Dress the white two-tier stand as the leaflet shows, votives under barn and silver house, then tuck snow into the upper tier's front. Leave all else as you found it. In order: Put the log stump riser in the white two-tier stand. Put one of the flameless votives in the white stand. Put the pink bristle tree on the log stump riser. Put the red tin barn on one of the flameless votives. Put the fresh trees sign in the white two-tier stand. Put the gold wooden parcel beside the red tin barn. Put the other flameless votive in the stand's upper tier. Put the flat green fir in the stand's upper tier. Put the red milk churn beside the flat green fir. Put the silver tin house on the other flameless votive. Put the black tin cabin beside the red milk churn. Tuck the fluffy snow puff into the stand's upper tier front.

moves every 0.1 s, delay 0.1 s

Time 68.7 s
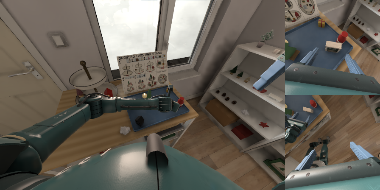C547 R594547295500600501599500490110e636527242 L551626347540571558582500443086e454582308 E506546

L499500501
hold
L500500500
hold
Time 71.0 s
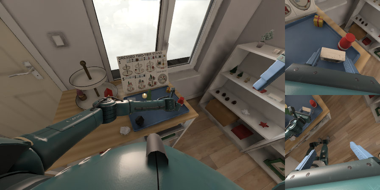C547 R594547295500600501599500490110e636527241 L559638358539571559584500445065e467584304 E506546

L495477500500497500500
L480479499500489500500
L463481497500481500500e479498506
L446483495499473500500e474500505
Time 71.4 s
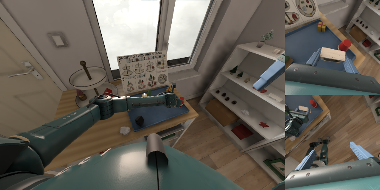C547 R594547295500600501599500490110e636527242 L555629358534571562587500451065e463581307 E506546

L434485494500469500500e469504502
L428489493500472501500e463506499
L428491493500478501500e457505498
L428493492500483501500e452502496
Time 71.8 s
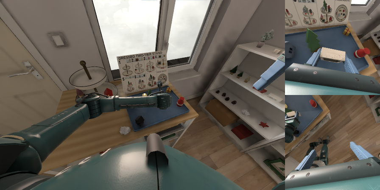C547 R594547295500600501599500490110e636527242 L529622355508571570599500489065e450583308 E506546

L429494492500486500500e448500492
L429494493500489500500e445497488
L429495493499491501500e443494485
L430496493499492501500e442492480
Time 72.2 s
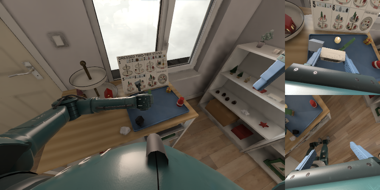C547 R594547295500600501599500490110e636527241 L499619352494571571600499510065e428583305 E506546

L430497493500493501500e443488475
L430499494500494501500e443484470
L430500496500495500500e445479466
L430501497500495500500e449476462
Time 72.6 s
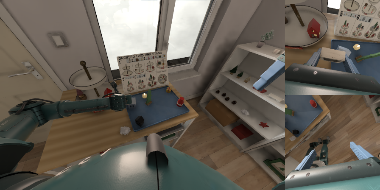C547 R594547295500600501599500490110e636527242 L469617349486571569598500520065e403577295 E506546

L431501498500495500500e456474460
L431503499500495501500e461472459
L431505500500495501500e468471460
L432506502500496500500
